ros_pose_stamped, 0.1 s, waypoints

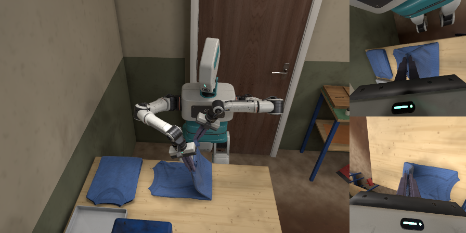R 535 -96 251, 2 34 -94, -8 -94 -34, 8. L 299 -69 251, -4 -41 -91, 7 91 -41, 8. Base. Camera 1495 -108 1387, -77 -6 -63, -5 100 -3
right_pose: {position: {x: 0.5351, y: -0.0955, z: 0.2511}, orientation: {x: -0.984, y: 0.039, z: -0.005, w: 0.173}}
right_gripper: {position: 0.0075}
left_pose: {position: {x: 0.2991, y: -0.0686, z: 0.2505}, orientation: {x: -0.039, y: -0.977, z: 0.209, w: 0.011}}
left_gripper: {position: 0.0081}
base: {forward: 0.0000, left: 0.0000, turn_left: 0.000}

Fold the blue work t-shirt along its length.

right_pose: {position: {x: 0.5435, y: -0.0650, z: 0.2511}, orientation: {x: -0.985, y: 0.008, z: 0.000, w: 0.175}}
right_gripper: {position: 0.0073}
left_pose: {position: {x: 0.3030, y: -0.0484, z: 0.2505}, orientation: {x: -0.027, y: -0.978, z: 0.206, w: 0.006}}
left_gripper: {position: 0.0077}
base: {forward: 0.0000, left: 0.0000, turn_left: -0.053}
